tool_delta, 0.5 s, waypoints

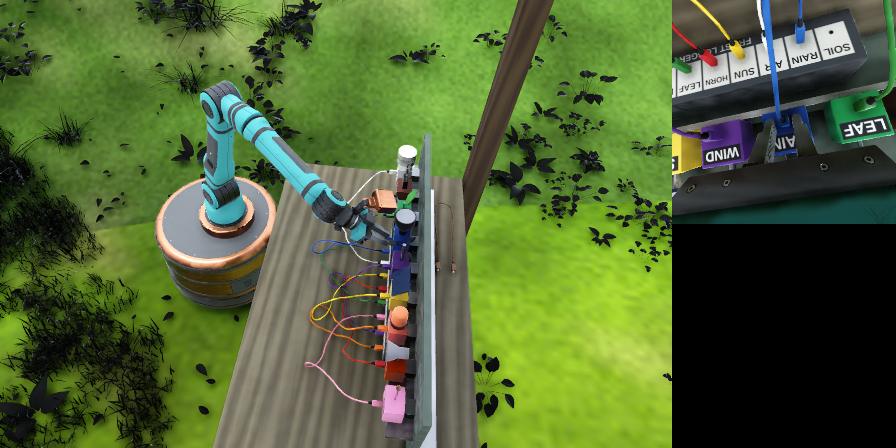R 177 1199 930, 82 57 -10, 12 0 99, 24. Base. Camera 2198, 1 77 64, 100 -2 0

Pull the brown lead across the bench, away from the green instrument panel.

R513508434500509500500 B500500500
